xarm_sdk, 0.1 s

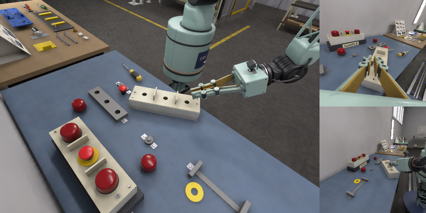R 351 -409 141, -62 -68 -39, -73 69 -3, 9. Base. Camera 557 -882 569, -43 52 -74, 71 70 8
arm.set_servo_cartesian([351.4, -408.7, 141.0, -174.9, -66.9, -138.1])
arm.set_gripper_position(44)
base.move(0.0, 0.0, 0.0)

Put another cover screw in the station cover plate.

arm.set_servo_cartesian([364.2, -380.3, 120.5, -177.1, -75.6, -135.0])
arm.set_gripper_position(0)
